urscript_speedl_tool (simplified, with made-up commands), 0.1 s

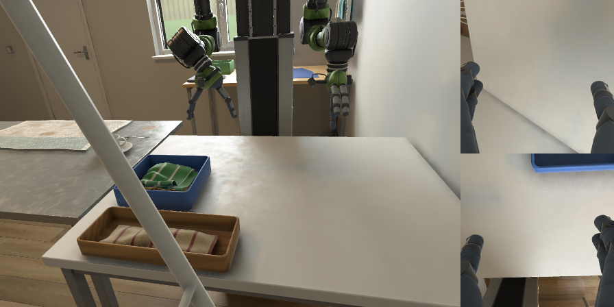R -83 280 922, -2 100 -7, -99 -1 15, 126, tips 0 -75 145, 12 74 147, -12 74 146. L 295 289 821, -11 83 -55, 15 56 81, 126, tips 0 75 145, 12 -74 146, -12 -74 146. Base. Camera 451, -3 42 91, 100 7 0

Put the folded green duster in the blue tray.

halt
